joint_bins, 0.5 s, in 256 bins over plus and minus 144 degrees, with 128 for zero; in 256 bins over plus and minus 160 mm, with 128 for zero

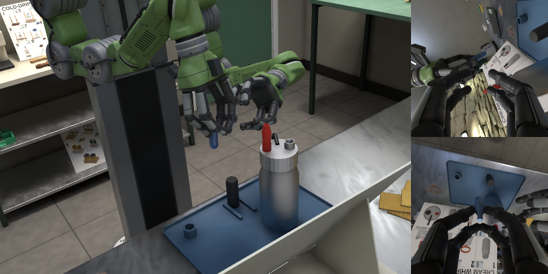R joints -18 -2 87 44 122 144 33, 559 -47 229, 29 9 -95, -30 95 -1, 12, tips 18 -14 146, 18 15 146, -18 6 145, -18 -5 146. L joints 10 -12 18 108 105 -83 -71, 520 42 216, 53 -85 0, 42 26 -87, 30, tips 18 23 146, 18 -23 147, -18 -23 147, -18 22 147. Torso joints 727. Base. Camera 1205 -391 638, -78 38 -50, 48 87 -9

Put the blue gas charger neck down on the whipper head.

126 131 130 124 125 131 125 0 128 128 128 128 128 128 128 128 128 128 128 128 125 128 125 130 126 131 85 62 128 128 128 128 128 128 128 128 128 128 128 128 128 128 128 128
